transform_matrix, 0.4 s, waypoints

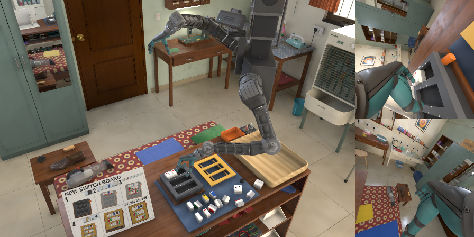R 586 39 688, 0 0 -100, 100 0 0, 96, tips 15 -12 123, 21 106 124, 4 106 125, -13 107 122. L 385 439 102, 26 62 -74, -92 39 1, 37, tips 15 -11 124, 15 -82 125, 7 -44 72, -10 -41 64. Base. Camera 225 1666 1380, 12 -81 -58, -99 -15 0
right matrix: -0.001 1.000 -0.001 0.586 1.000 0.001 0.001 0.039 0.001 -0.001 -1.000 0.688; gripper: 0.096; thumb: 0.015 -0.012 0.123; index: 0.021 0.106 0.124; middle: 0.004 0.106 0.125; ring: -0.013 0.107 0.122
left matrix: -0.294 -0.920 0.260 0.385 -0.676 0.393 0.624 0.439 -0.676 0.007 -0.737 0.102; gripper: 0.037; thumb: 0.015 -0.011 0.124; index: 0.015 -0.082 0.125; middle: 0.007 -0.044 0.072; ring: -0.010 -0.041 0.064
base: 0.000 0.000 0.000

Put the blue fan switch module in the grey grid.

right matrix: 0.000 1.000 0.000 0.586 1.000 0.000 0.001 0.039 0.001 0.000 -1.000 0.688
left matrix: 0.162 -0.980 -0.117 0.341 -0.825 -0.200 0.529 0.455 -0.542 0.011 -0.841 0.101; gripper: 0.036; middle: 0.007 -0.044 0.074; ring: -0.010 -0.041 0.066
